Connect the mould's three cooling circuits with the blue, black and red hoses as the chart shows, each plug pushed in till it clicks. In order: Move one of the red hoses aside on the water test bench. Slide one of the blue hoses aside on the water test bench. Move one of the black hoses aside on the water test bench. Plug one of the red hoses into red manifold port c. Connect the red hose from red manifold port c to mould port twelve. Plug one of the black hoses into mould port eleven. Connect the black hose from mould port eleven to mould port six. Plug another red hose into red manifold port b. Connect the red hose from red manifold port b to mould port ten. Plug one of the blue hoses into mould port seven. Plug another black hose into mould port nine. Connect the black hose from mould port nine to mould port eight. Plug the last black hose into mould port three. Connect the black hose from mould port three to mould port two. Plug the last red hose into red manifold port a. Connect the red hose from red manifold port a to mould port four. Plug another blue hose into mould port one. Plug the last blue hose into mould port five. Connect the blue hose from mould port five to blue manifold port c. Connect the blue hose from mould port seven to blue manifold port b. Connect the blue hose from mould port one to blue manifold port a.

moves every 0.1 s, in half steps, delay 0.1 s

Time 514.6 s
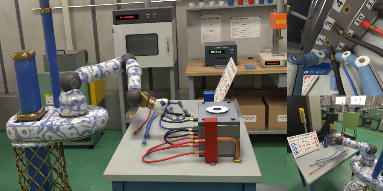C515 R537646679591540488460592506006t500480645i506504643m495503643e472591762

R496500466 B502516500
R497500467 B502516500
R496500469e514510471 B502517500
R494498464e514512471 B502517500
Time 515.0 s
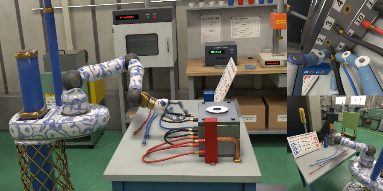C515 R537646679591540488460592506006t500480645i506504643m495503643e476592763

R496500466e513506469 B502517500
R496500466e513508469 B502517500
R494498467 B502516500
R494500467 B502516500
